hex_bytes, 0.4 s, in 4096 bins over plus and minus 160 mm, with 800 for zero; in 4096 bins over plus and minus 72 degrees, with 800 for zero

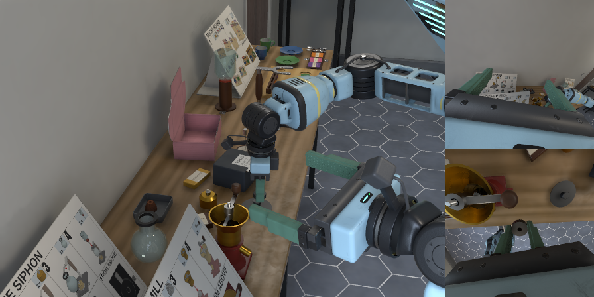R 81 820 1200, 1 100 1, 7 -1 100, 30. L 75 391 586, -75 7 65, 64 -16 75, 110. Base. Camera 1792, -1 50 87, 100 2 0

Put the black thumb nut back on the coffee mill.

A6859057780C7FB741FEE800800800800800800000800800800
